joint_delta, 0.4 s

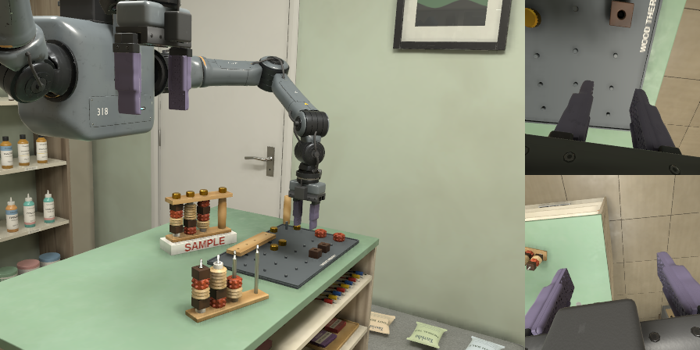R joints -30 146 25 79 -81 49 111, 511 -428 516, 0 0 -100, 0 -100 0, 94. L joints 97 57 -123 102 -62 -2 35, 447 356 136, 0 0 -100, 99 -16 0, 41. Torso joints 663. Base. Camera 926 -976 563, -41 89 -20, 90 43 4

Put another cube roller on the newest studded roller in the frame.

R501505497494496506493500 L438529505384545515402500 T496 B500500500
